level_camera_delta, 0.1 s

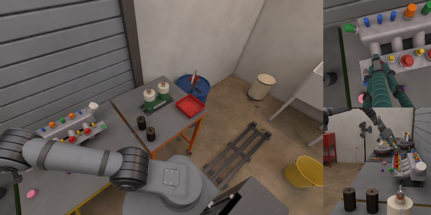R -666 710 295, -35 82 45, 43 -29 86, 27. Base. Camera 1712, 0 76 65, 100 0 0

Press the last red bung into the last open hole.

R499505501500500500473 B500500500
